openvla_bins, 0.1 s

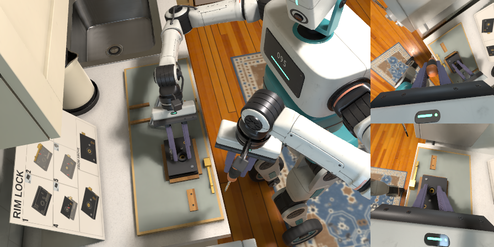R -11 99 1095, 16 91 38, -98 18 -1, 31. L 122 109 847, -6 51 86, -96 -26 9, 28. Base. Camera 1932, -9 -57 -82

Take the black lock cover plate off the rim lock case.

128 127 127 128 128 128 0 128 128 128 128 128 128 0 128 128 128
